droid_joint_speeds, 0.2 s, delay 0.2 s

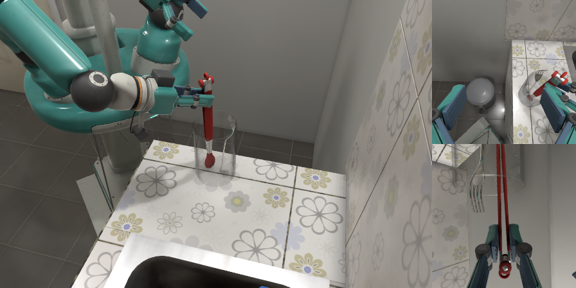R joints -12 38 91 57 57 66, 529 73 233, 0 91 -42, -100 0 -1, 14. L joints -51 11 113 -62 86 -69, 413 128 330, 54 53 -65, 70 -71 0, 96. Torso joints 491. Camera 1067 -202 694, -62 35 -70, 50 87 -1

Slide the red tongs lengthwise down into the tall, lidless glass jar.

[0.00, 0.00, -0.05, -0.03, 0.03, 0.05, 1.00, 0.01, 0.01, -0.01, 0.00, 0.00, 0.00, 0.00, 0.000]
